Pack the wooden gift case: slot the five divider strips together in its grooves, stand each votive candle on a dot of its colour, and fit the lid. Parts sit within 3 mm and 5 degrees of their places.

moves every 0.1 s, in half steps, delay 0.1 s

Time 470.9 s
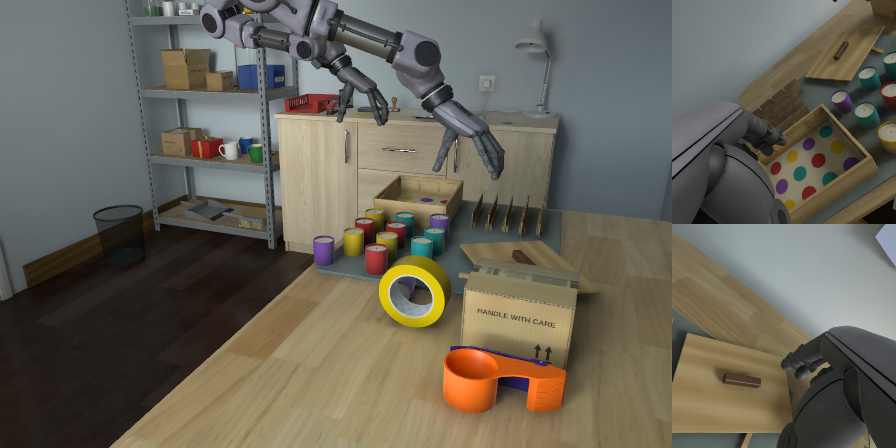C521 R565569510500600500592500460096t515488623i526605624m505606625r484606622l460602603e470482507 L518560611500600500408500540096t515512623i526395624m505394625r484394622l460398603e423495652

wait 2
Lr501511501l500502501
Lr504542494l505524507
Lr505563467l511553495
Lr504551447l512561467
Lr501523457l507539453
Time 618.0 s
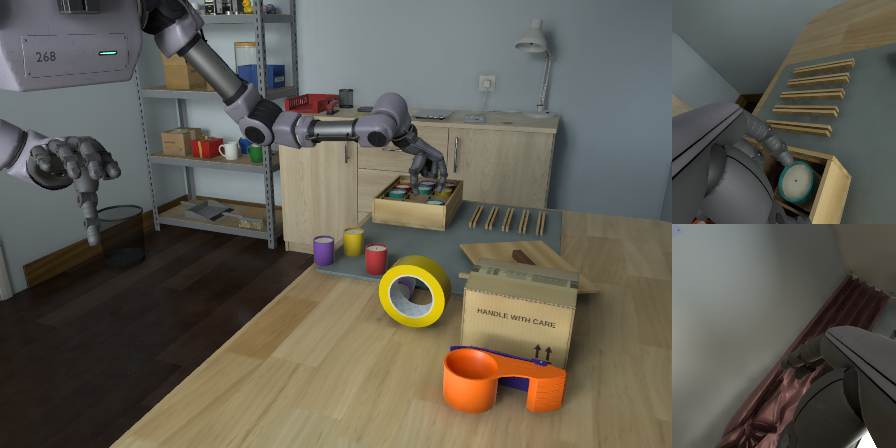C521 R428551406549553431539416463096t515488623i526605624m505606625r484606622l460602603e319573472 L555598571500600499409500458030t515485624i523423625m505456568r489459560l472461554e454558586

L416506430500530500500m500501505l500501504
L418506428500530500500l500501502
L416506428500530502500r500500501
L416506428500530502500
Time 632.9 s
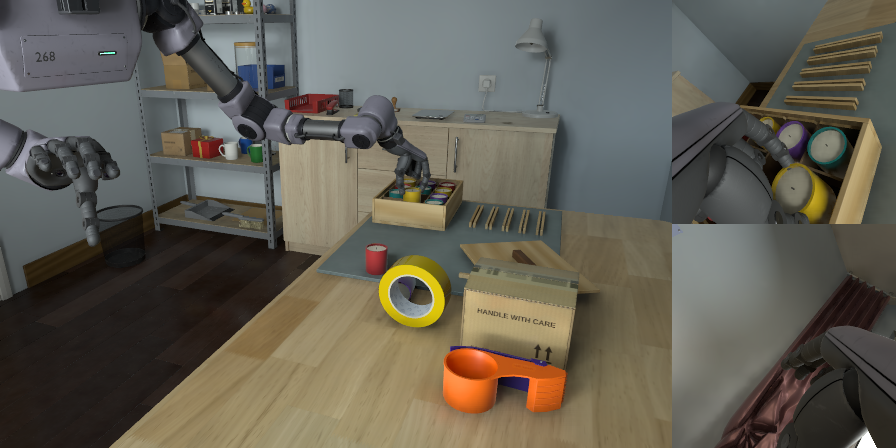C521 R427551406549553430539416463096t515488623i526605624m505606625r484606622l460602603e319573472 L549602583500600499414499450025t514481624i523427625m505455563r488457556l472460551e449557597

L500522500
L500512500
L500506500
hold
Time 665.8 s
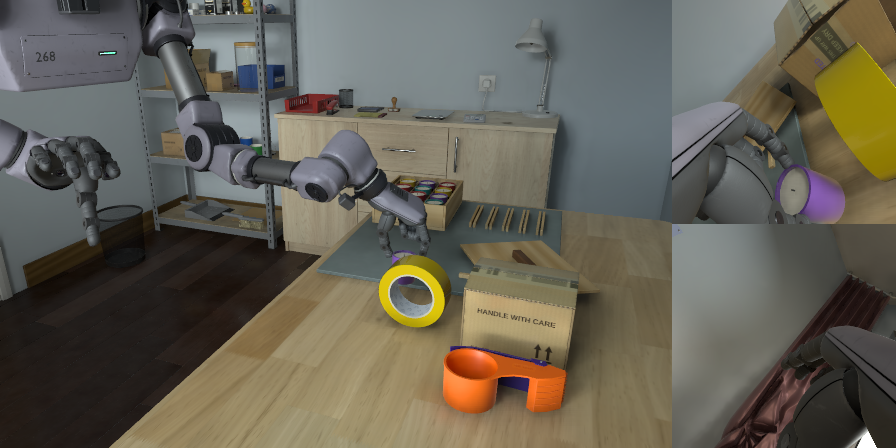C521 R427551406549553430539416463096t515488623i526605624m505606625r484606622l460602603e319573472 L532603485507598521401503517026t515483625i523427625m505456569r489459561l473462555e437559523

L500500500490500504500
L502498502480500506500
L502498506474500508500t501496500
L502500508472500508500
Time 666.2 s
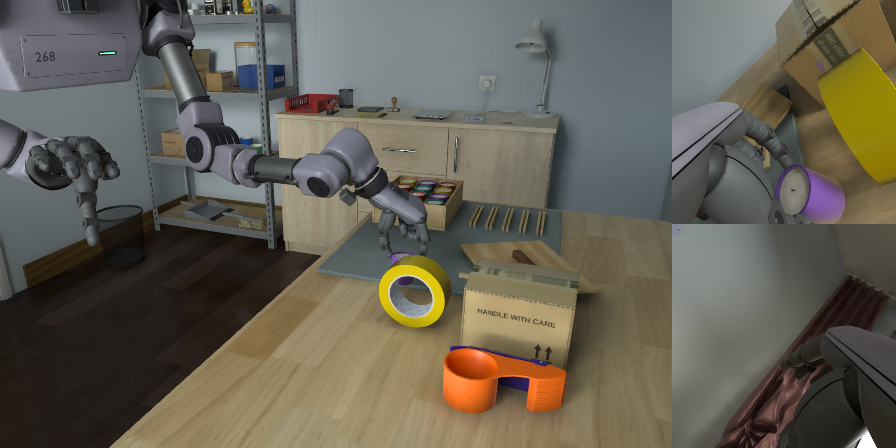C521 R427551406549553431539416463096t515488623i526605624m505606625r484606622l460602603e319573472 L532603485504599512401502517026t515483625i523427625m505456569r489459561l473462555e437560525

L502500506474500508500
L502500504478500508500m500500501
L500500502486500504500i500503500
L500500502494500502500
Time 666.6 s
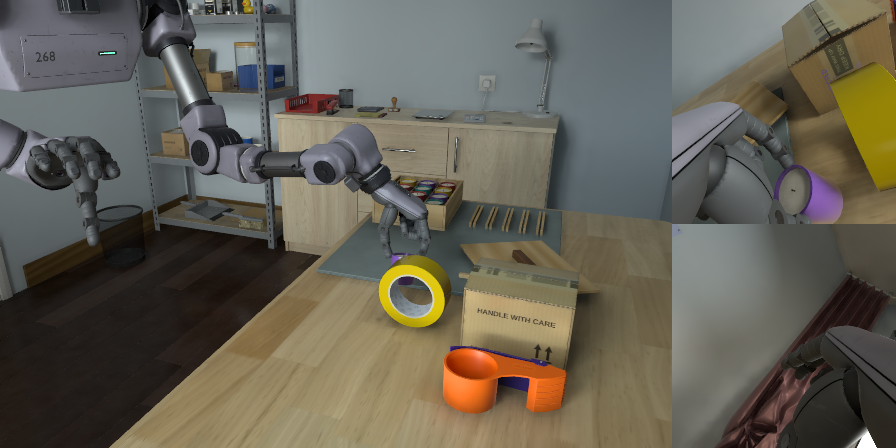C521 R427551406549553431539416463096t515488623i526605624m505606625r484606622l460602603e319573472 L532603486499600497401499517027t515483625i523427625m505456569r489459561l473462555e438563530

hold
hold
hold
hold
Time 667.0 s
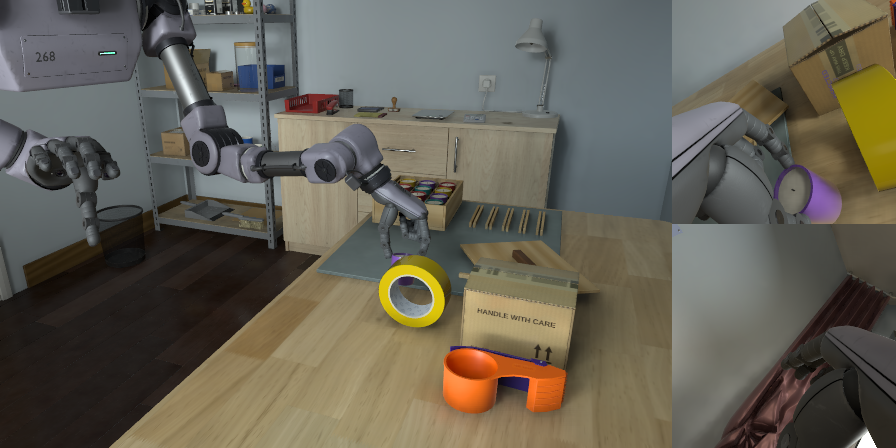C521 R427551406549553430539416463096t515488623i526605624m505606625r484606622l460602603e319573472 L532603486498600494401499517026t515483625i523426626m505456569r489459561l473462555e438563531

Lt500492498i499509498r500500501l500500501
Lt501486497i499515497m500500499r500500499l500500499
Lt501481496i498520495m500500497r500499497l500499498
Lt502481496
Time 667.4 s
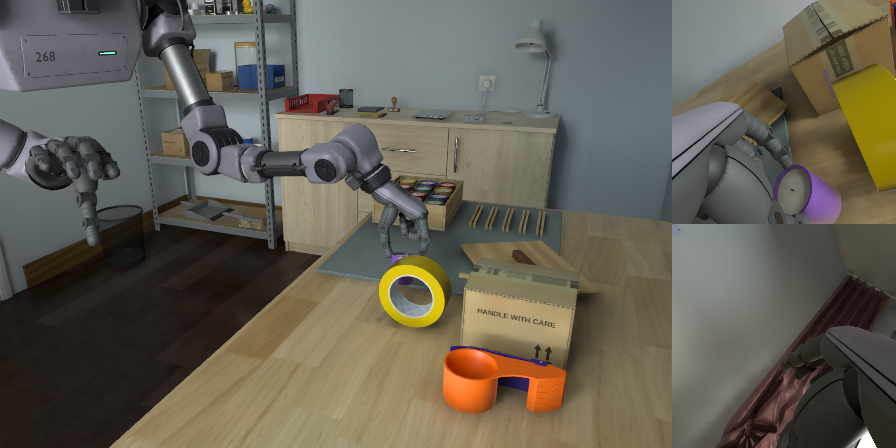C521 R427551406549553430539416463096t515488623i526605624m505606625r484606622l460602603e319573472 L532603486498600494401499517025t514482624i523427626m505456569r489459561l473462555e438563531

L500482500t503480496m500500497r500499497l500499498
L500452500t504480496m500500497r500499498l500499498
L502428510500498500500r500499498
L502422532502494500500
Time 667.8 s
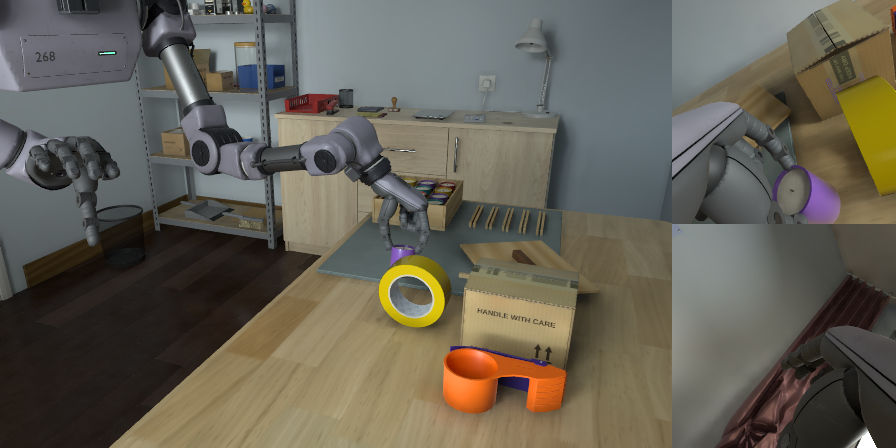C521 R427551406549553430539416463096t515488623i526605624m505606625r484606622l460602603e319573472 L532597486498600494401499516024t513481624i523428626m505456565r488457557l472460552e438563531

L502442562504488500500t504480496m500499498r500500499l500500499
L502472586506482500500
L502494604508478502500
L504500608508478502500
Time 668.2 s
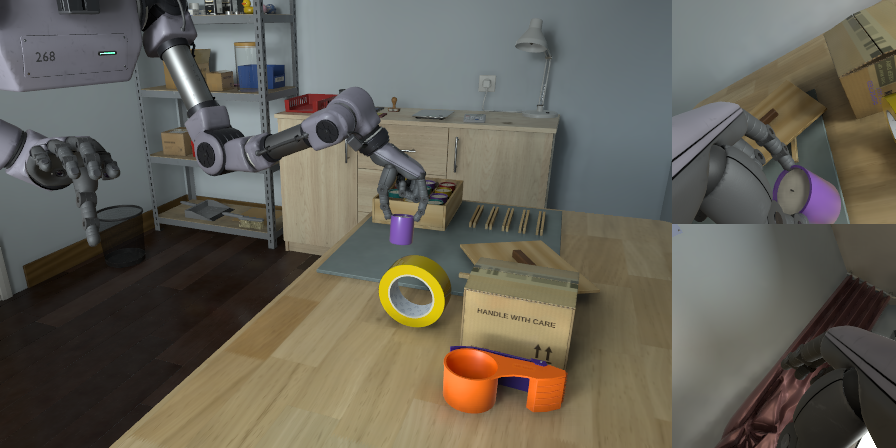C521 R427551406549553431539416463096t515488623i526605624m505606625r484606622l460602603e319573472 L533587500499600496400499507025t513481624i523428626m505455563r488457556l472460551e439564536

L504500610508478500500
L504502608508478500500
L502502608508478500500
L504500608508478500500
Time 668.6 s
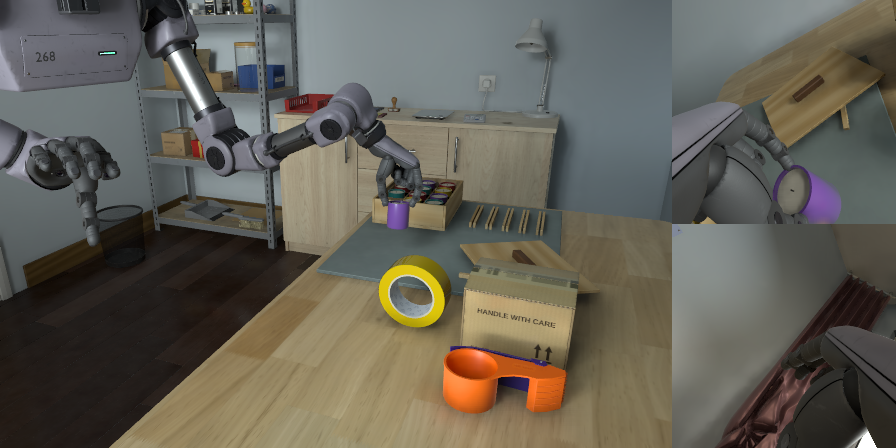C521 R427551406549553431539416463096t515488623i526605624m505606625r484606622l460602603e319573472 L533588522499600501400499491025t513482624i523428626m505455563r488457556l472460551e441568550

L504500608508478500500
L504500608508478502500t505480496i498519495
L504502608506478502500
L504502608506478500500
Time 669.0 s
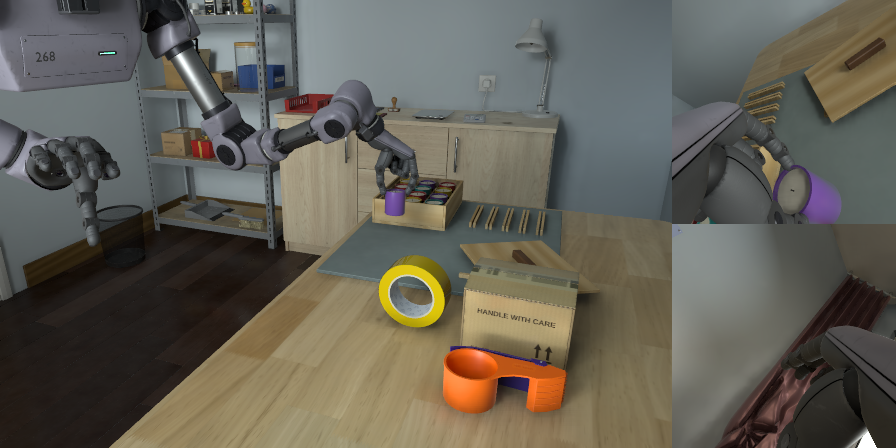C521 R427551406549553431539416463096t515488623i526605624m505606625r484606622l460602603e319573472 L534588544497600506403499476025t514482624i523428626m505455563r488457556l472460551e442568568

L504500608508478500500
L504500608508476500500
L504500606508478500500
L504502608508478500500
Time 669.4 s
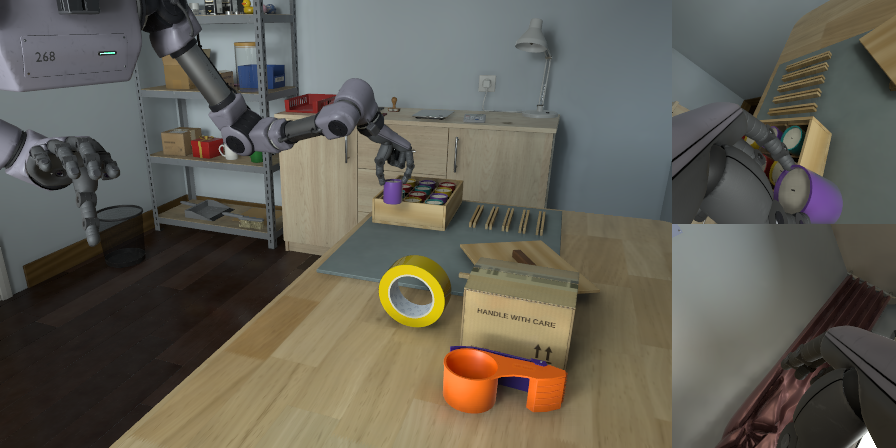C521 R427551406549553431539416463096t515488623i526605624m505606625r484606622l460602603e319573472 L535588566496599510408501460025t515482624i523428626m505455563r488457556l472460551e444564587

L502504602506482502500
L502508584504486500500
L502508556504492500500
hold
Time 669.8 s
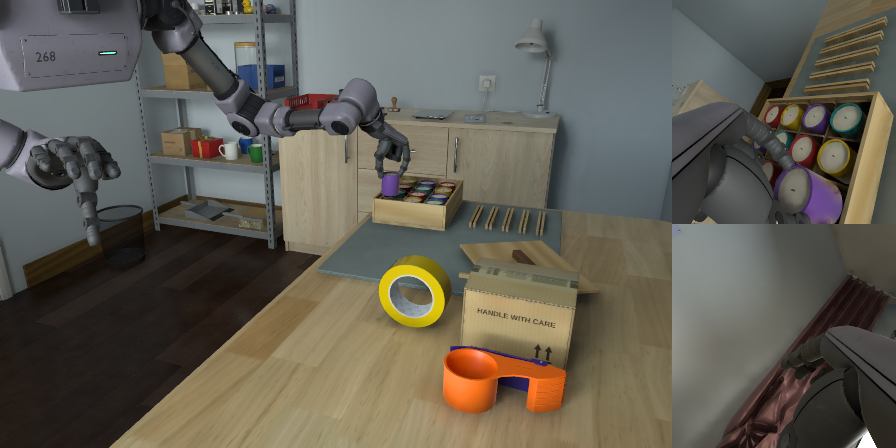C521 R427551406549553431539416463096t515488623i526605624m505606625r484606622l460602603e319573472 L536590586495599513414502450025t515482624i523428626m505455563r488457556l472460551e445555605

L500500504
hold
hold
L502514502
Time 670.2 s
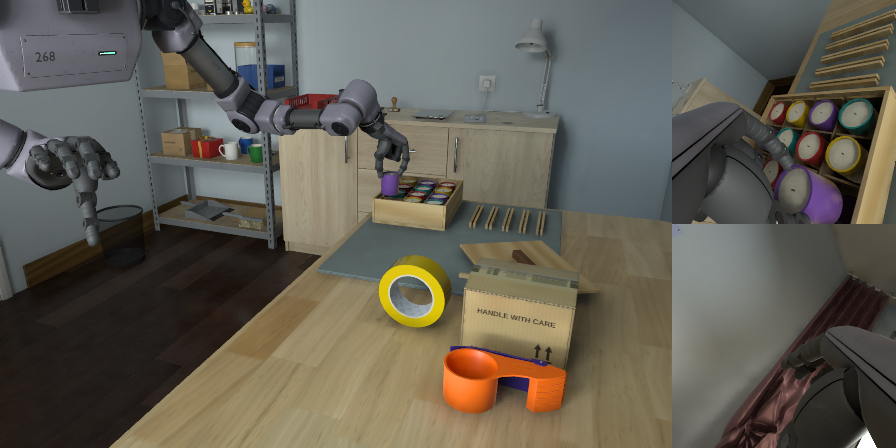C521 R427551406549553430539416463096t515488623i526605624m505606625r484606622l460602603e319573472 L536590587495599514414502449025t515482624i523428626m505455563r488457556l472460551e445554607

L504530502502500498500
L502544500
L500550498
L500552500
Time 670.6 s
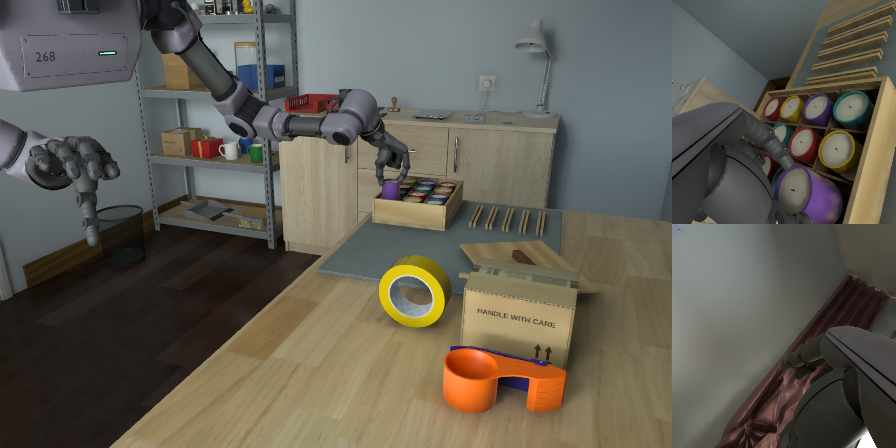C521 R427551406549553430539416463096t515488623i526605624m505606625r484606622l460602603e319573472 L536597588495599515414504449025t515482624i523428626m505455563r488457556l472460551e443556605

L500542500
L500532500
L500522500
L500514500
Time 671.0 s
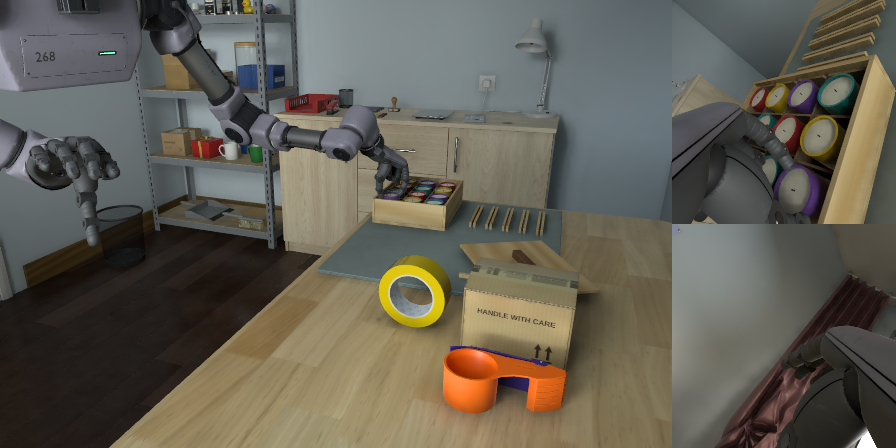C521 R427551406549553430539416463096t515488623i526605624m505606625r484606622l460602603e319573472 L536605588495599515414504449025t515482624i523428626m505455563r488457556l472460551e441560601

L500506500
hold
hold
L500502500
L500504500
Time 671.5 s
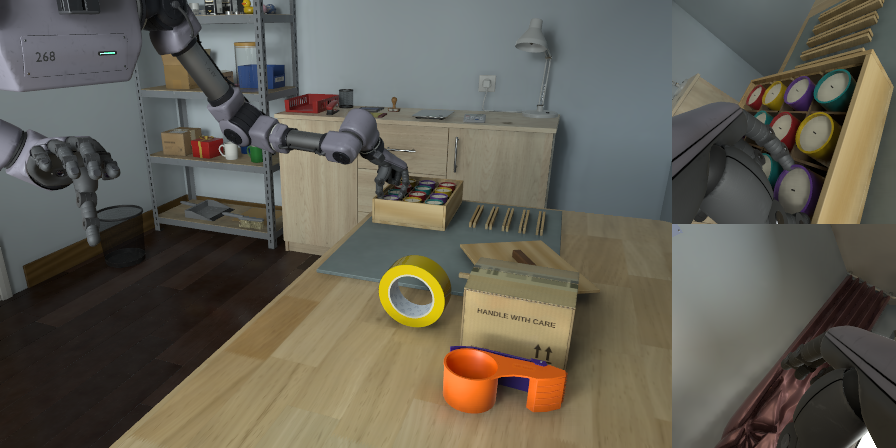C521 R427551406549553430539416463096t515488623i526605624m505606625r484606622l460602603e319573472 L536606588495599515414504449025t515482624i523428626m505455563r488457556l472460551e441560600

hold
hold
Lt501490499i499510498
Lt501500500i500501500
Lt500501500i500499500
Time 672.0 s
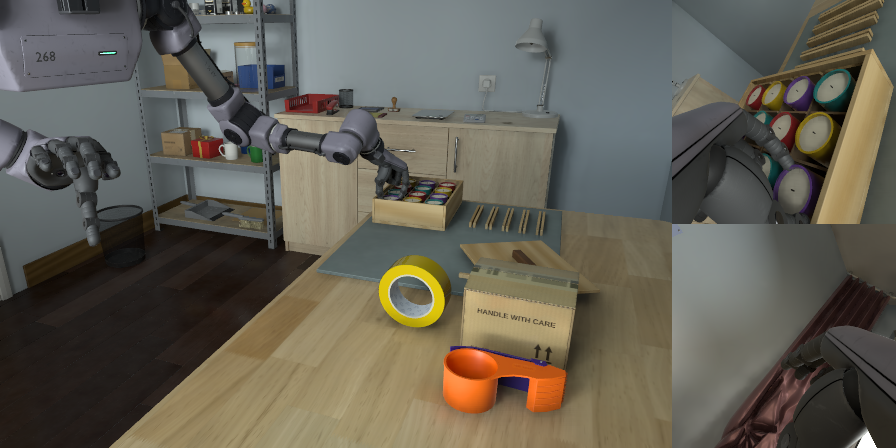C521 R427551406549553430539416463096t515488623i526605624m505606625r484606622l460602603e319573472 L536607588496599515414504449026t514482624i523427626m505455563r488457556l472460551e441560600

hold
Lt501501500i500499500
Lt501502500
Lt501504500i500498500
hold
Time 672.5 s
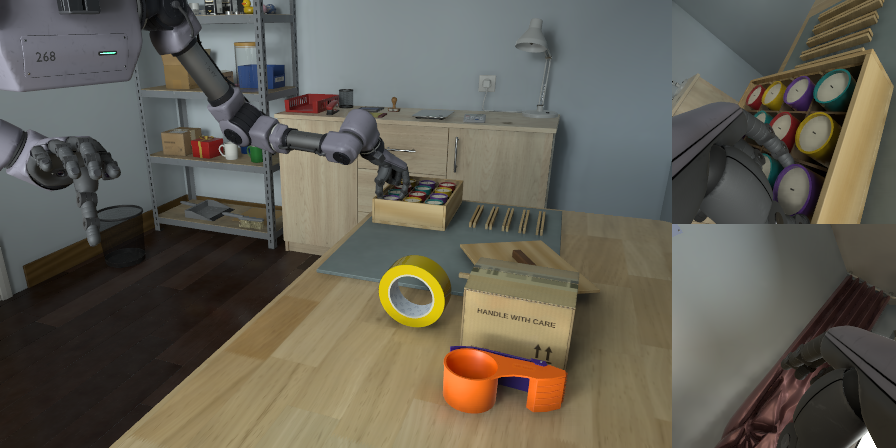C521 R427551406549553431539416463096t515488623i526605624m505606625r484606622l460602603e319573472 L536607588495599515414504449028t514483624i523425626m505455563r488457556l472460551e441560600

L500496500t501505500
L498482500
L498464500496500498500t501505500
L500448502486500496500
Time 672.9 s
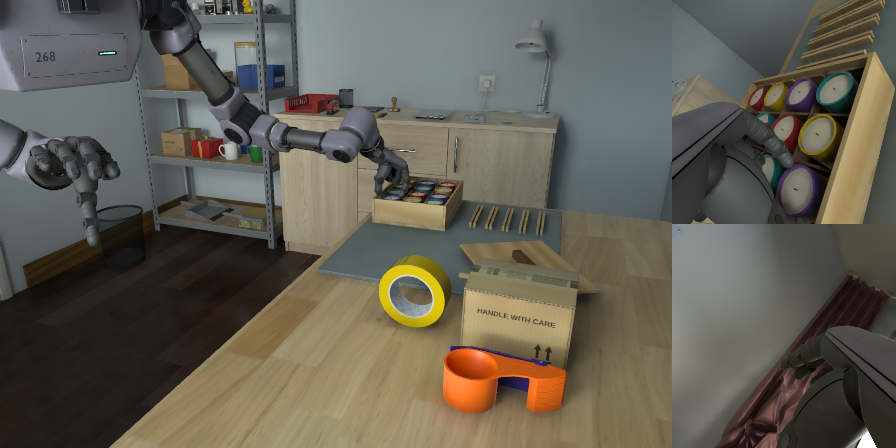C521 R427551406549553430539416463096t515488623i526605624m505606625r484606622l460602603e319573472 L536605588495599515414504449031t515485624i523423626m505455563r488457556l472460551e441560600

L502440504480500494500t500499500m500501503r500501503l500501502
L500440506478500494500t500497500m500501507r500502506l500502505
L498456502484500496500m500502507r500503507l501502506
L498478500492500498500t500498500m500500506r500501506l500501505
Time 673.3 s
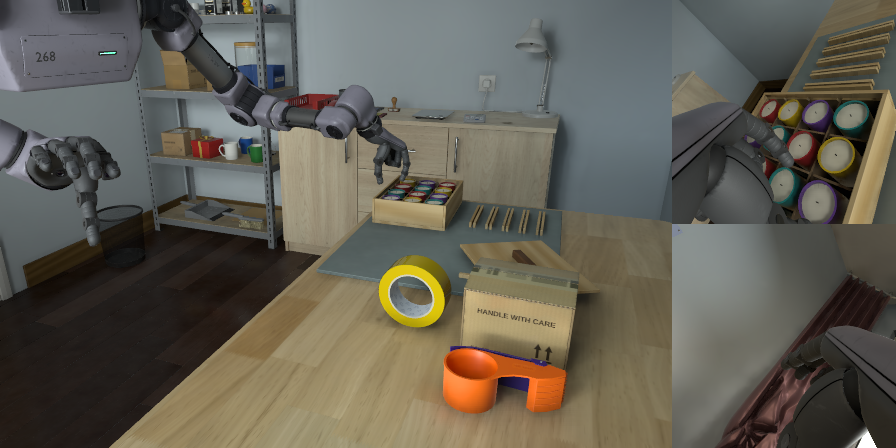C521 R427551406549553431539416463096t515488623i526605624m505606625r484606622l460602603e319573472 L536593588500600502414501449031t515486624i523423626m505457567r488459560l473462554e442550614

Lm500500505r500500504l500500503
Ll500500502
Lm500500503
L502512500r500500501
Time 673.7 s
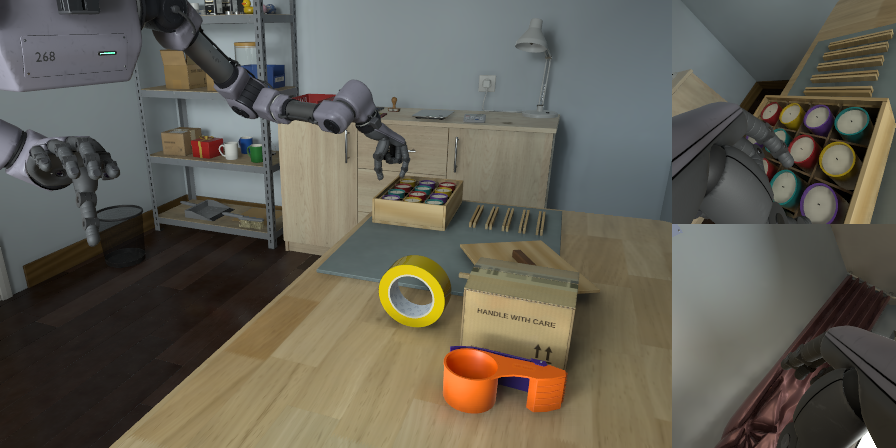C521 R427551406549553430539416463096t515488623i526605624m505606625r484606622l460602603e319573472 L536591588500600500414500449030t515485624i523423626m505457573r489460565l473462559e443546618

L502532502
L500548502
L500552504
L502538504
